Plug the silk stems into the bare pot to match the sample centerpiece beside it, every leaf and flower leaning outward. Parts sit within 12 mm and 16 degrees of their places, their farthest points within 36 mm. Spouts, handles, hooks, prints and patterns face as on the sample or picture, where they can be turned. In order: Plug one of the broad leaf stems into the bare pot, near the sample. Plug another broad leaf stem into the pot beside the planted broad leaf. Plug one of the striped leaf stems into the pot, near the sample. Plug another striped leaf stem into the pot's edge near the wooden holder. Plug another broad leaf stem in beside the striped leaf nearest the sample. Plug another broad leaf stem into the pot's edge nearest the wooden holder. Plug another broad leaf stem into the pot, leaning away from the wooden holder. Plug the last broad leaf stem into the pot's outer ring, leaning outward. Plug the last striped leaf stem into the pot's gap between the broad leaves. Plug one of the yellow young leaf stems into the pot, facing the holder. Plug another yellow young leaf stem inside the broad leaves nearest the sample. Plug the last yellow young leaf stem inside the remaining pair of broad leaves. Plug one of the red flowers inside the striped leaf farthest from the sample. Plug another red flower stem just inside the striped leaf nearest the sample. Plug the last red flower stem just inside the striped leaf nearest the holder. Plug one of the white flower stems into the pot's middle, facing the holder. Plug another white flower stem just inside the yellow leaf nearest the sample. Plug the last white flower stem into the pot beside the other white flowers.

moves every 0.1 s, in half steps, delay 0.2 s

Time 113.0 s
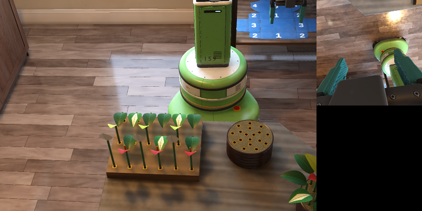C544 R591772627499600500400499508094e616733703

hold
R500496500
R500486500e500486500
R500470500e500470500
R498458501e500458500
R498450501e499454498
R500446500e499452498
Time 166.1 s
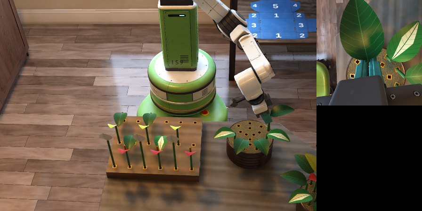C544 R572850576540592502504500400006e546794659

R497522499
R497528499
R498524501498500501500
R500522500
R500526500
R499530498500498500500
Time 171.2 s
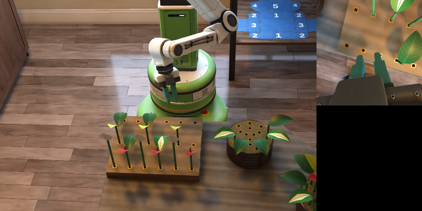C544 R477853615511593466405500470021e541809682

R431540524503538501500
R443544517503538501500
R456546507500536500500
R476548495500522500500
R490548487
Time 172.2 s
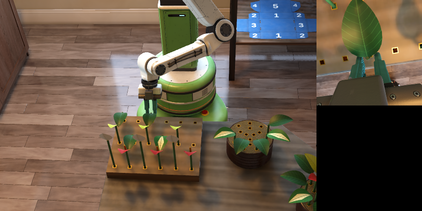C544 R456876619496594466401500512021e535811673

hold
hold
R501500502500500500478
hold
hold
R500498500
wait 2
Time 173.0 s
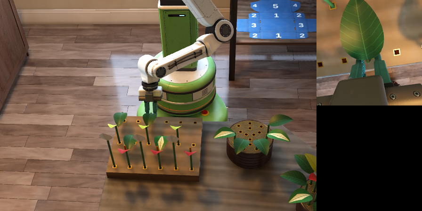C544 R456877618496594465401500512021e535811673

hold
hold
R500498500
R500490500
R500478500
R499462498
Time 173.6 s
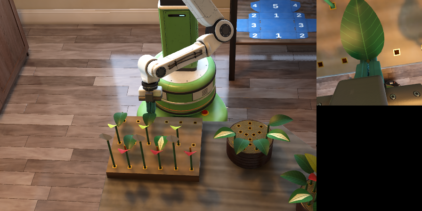C544 R456877618496594466401500512006e535811673

R499450498
R500440500
R501434497500504500500
R509436492500516500500
R521442488500530500500
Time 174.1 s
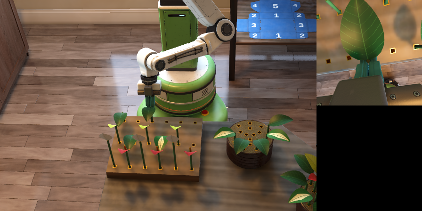C544 R456866618496594466401500512006e536810672

R534450483498538501500
R543456478498540501500
R551462473498538501500
R559466471498538501500
R567472468500540500500
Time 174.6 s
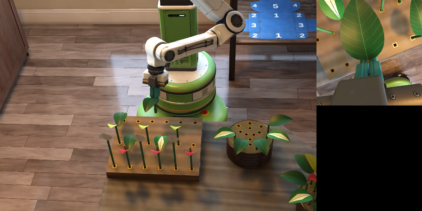C544 R463852614487594467407500538006e547798667

R572476465500540500500
R578480462498540501500
R582482462498538501500
R585486463498538501500
R586490462498540501500
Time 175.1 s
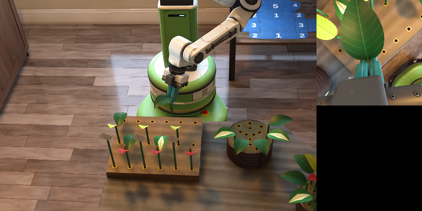C544 R481844605475593473427500568006e562776669

R586492462500540500500
R586494462500540500500
R585498463498540501500
R583500464498540501500
R580502466498540501500
